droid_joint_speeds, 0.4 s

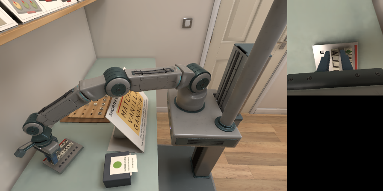R joints -23 74 -3 42 11 59 129, 727 300 46, 5 14 -99, 93 -36 0, 26. Torso joints 614. Base. Camera 265 620 710, 6 -77 -64, -100 -5 -3

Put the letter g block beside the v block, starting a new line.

[0.27, -0.43, 0.13, 0.78, -0.15, -0.28, -0.35, 0.77, -0.002, 0.000, 0.000, 0.000]
